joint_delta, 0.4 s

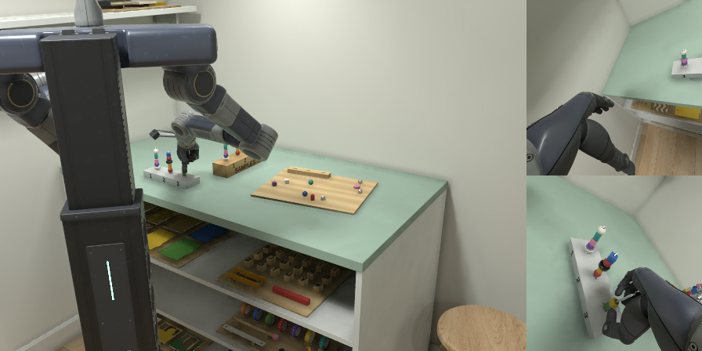R joints 51 47 -92 90 19 -61 48, 546 -180 53, 3 0 -100, 100 -2 3, 14, tips 17 26 106, 17 68 107, 6 44 73, -10 41 63, -21 38 58. L joints -44 41 52 112 -24 -98 -24, 495 182 218, 0 0 -100, -100 0 0, 96, tips 15 12 123, 21 -106 124, 4 -106 125, -13 -107 122, -28 -104 102. Torso joints 633. Base. Camera -1185 -183 683, 92 -15 -36, -17 -99 -2

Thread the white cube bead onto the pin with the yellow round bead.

R499508509513509485496499t500500501i500500500m500500501r499499502l500500502 B500500500
